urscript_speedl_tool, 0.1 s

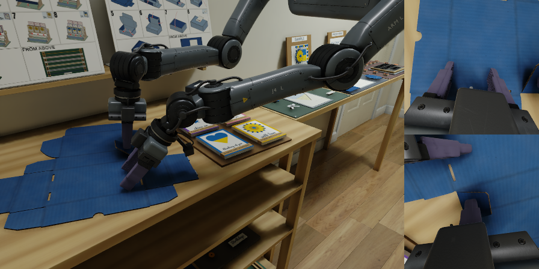R -196 382 713, -7 99 -9, -96 -10 -26, 0. L -166 402 588, -61 78 -12, -19 0 98, 64. Base. Camera 423, 1 44 90, 100 -3 0

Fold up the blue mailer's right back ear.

speedl(in_tool([-0.005, 0.035, 0.063, -0.04, 0.00, 0.00]), a=5) # right
rq_move(254) # right
speedl(in_tool([0.000, 0.000, 0.000, 0.00, 0.00, 0.00]), a=5) # left
rq_move(81) # left
set_base([0.000, 0.000, 0.00])
